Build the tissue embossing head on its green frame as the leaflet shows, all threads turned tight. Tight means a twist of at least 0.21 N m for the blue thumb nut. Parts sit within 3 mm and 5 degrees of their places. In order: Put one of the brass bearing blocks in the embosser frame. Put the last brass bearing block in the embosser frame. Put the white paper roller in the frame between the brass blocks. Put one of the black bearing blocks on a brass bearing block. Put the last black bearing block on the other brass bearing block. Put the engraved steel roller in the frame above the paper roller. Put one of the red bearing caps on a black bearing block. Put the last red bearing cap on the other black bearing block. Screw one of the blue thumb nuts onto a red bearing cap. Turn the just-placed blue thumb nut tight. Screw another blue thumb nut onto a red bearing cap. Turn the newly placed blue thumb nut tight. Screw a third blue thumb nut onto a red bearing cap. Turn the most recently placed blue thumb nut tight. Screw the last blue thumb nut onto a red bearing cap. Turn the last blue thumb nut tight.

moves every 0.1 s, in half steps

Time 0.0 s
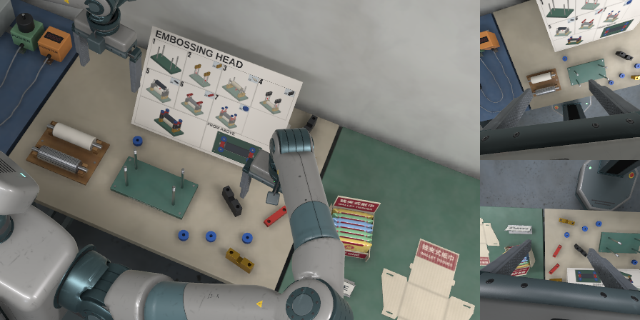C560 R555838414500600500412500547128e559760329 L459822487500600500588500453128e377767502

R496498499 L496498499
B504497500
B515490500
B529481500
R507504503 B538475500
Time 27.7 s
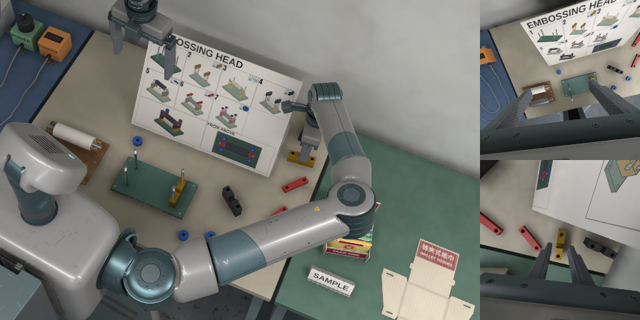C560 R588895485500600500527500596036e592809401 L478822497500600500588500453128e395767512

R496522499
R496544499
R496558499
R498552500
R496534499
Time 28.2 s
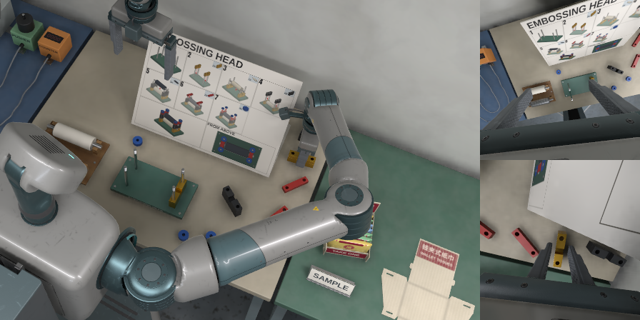C560 R588904485500600500527500596036e592813402 L478822497500600500588500453128e395767512

R496516499500500498464
hold
hold
hold
hold
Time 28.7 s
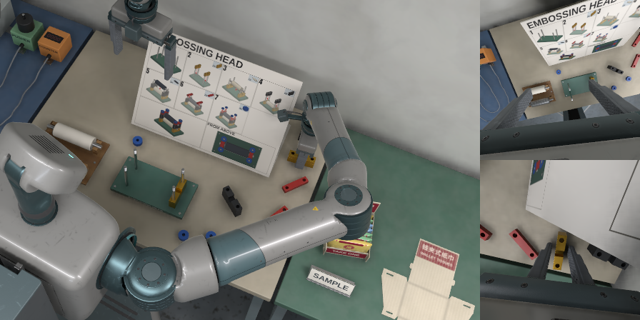C560 R587905485501600500527500596036e592815403 L478822497500600500588500453128e395767512

hold
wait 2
R498492498
R496466487
R489436473500496500500
R471412448500480500500
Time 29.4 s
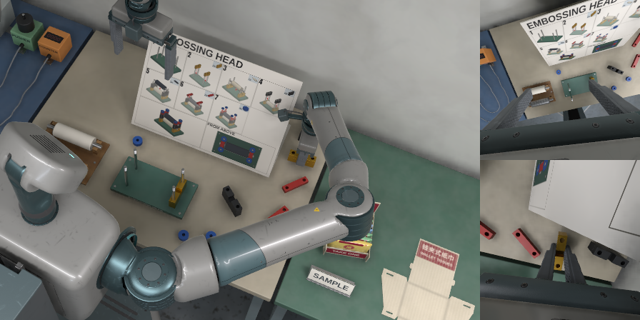C560 R587902484501600500526500597018e592813401 L478822497500600500588500453128e395767512

R447404425500462500500
R418414415500446502500e514454437
R394426423500436502500
R375440440498436502500
R361450458498438500500
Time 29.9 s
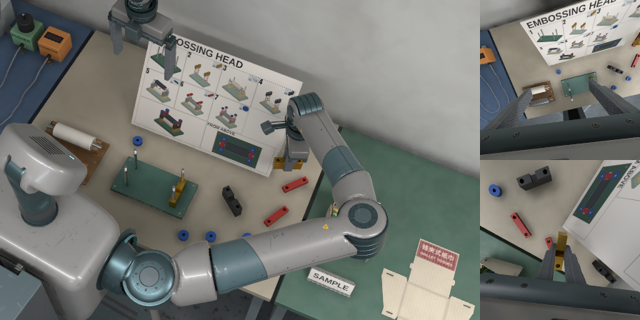C560 R571886469500600501492499600018e595804388 L478822497500600500588500453128e395767512

R353458472498444500500
R348464486498446500500
R345468493498450502500e472472574
R343470499500454502500e463470587
R345470503500456502500e456468595
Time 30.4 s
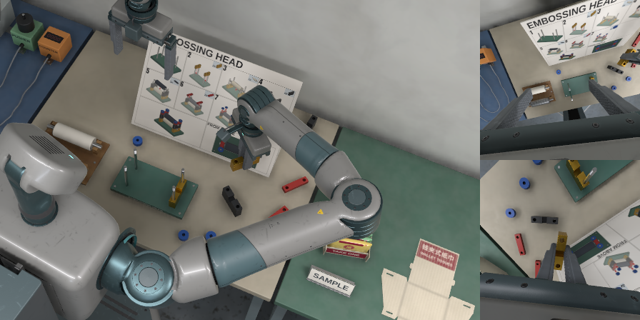C560 R542879466501600500456500590018e591798398 L478822497500600500588500453128e395767512

R344470505500458500500e448470602
R346470506500460500500e439470607
R345470503500460502500e431470607
R347470504500460502500e423472608
R347472502500458502500e415472606
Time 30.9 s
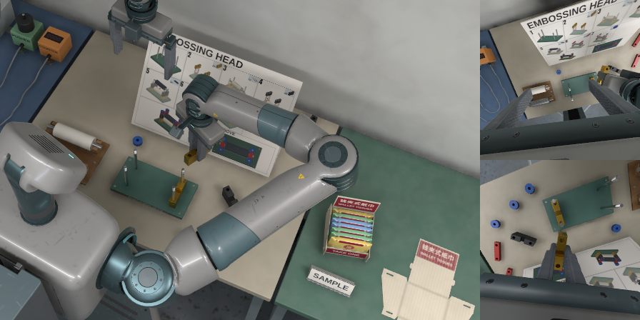C560 R510873467501600500432500573018e579791419 L478822497500600500588500453128e395767512

R346474497500456502500
R347476493500454500500
R352482488500452500500
R361492484500454500500e402492587
R393512484500462502500e420508568
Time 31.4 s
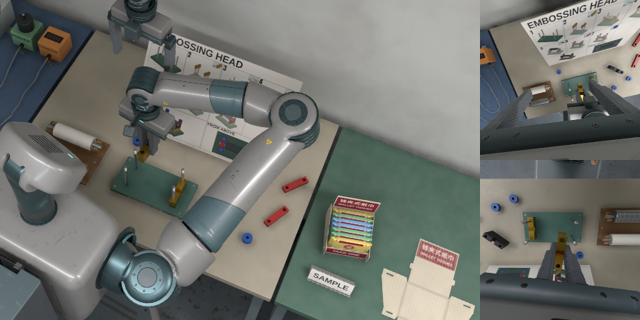C560 R480869466501600500412501547018e558787440 L478822497500600500588500453128e395767512

R429528487500476502500e448518547
R465528491500488502500e475520526
hold
hold
hold
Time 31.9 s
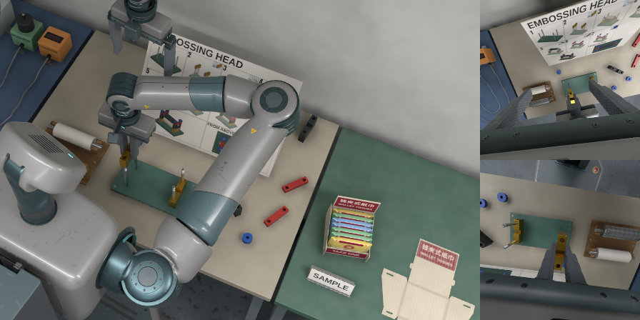C560 R471874465500600500407500537018e551789447 L478822497500600500588500453128e395767512

hold
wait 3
R503498496
hold
hold
R500496498
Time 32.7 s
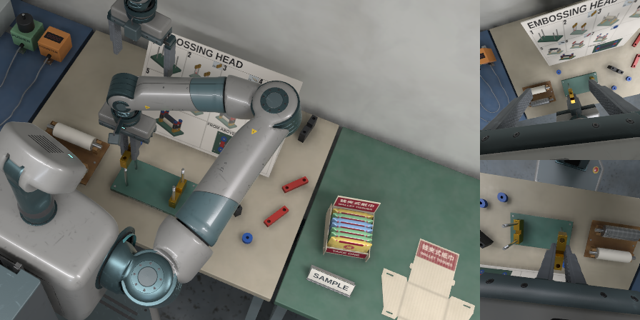C560 R471874465500600500407500537018e551789447 L478822497500600500588500453128e395767512

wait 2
R500498498
R499502496
R499506496
R499508496
R498508498
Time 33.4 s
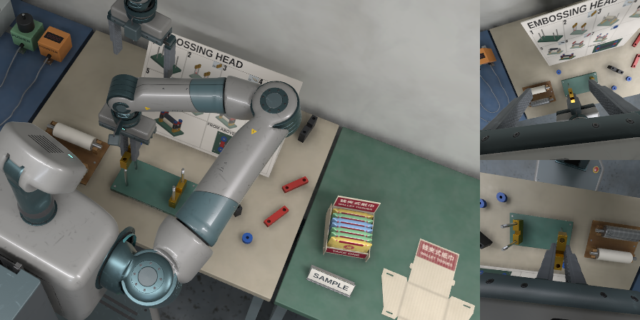C560 R471875464500600500407500538018e551790447 L478822497500600500588500453128e395767512

R498510498
R499510496
R501510496
R500510498
R500510498
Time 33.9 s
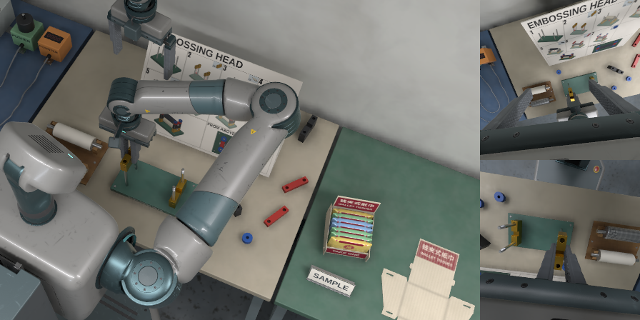C560 R471878464500600500407500538018e551792447 L478822497500600500588500453128e395767512

R500510498
R498508498
R498508498
R498510498
R500508498
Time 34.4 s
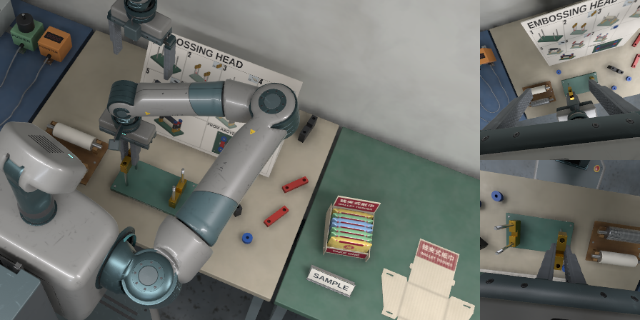C560 R471881464500600500407500537018e551794448 L478822497500600500588500453128e395767512

hold
hold
hold
R500524498
R500554498
R500584498e495560517
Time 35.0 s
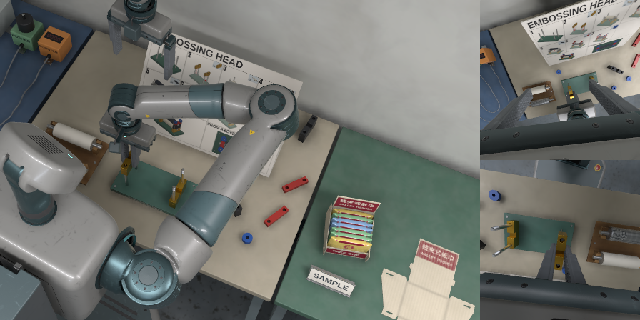C560 R471885464500600500407500537018e551797449 L478822497500600500588500453128e395767512

R500592498e495564517
R500582498e495558513
R500564498e496548509
R500538498
hold
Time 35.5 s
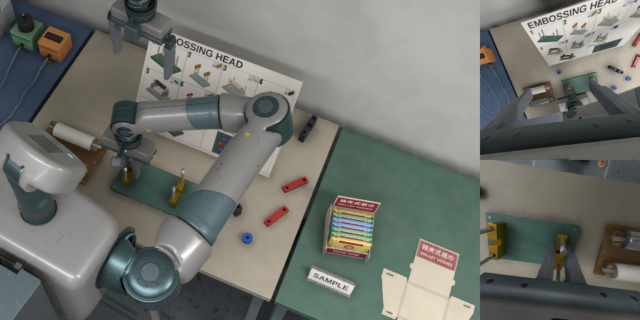C560 R471901464500600500407500538018e550808452 L478822498500600500588500453128e395767512

hold
hold
hold
R500498498500500500511
hold
hold
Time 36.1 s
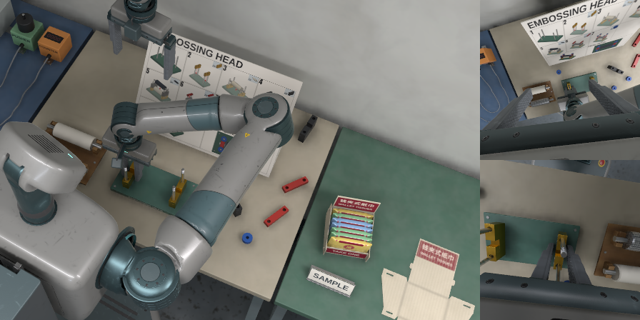C560 R471901464500600500407500537029e550808452 L478822497500600500588500453128e395767512

hold
R498480498 L486504508500498500500
R498444498 L464516528500494500500
R498404498 L438532549500488500500
R498372498 L416544570500482500500
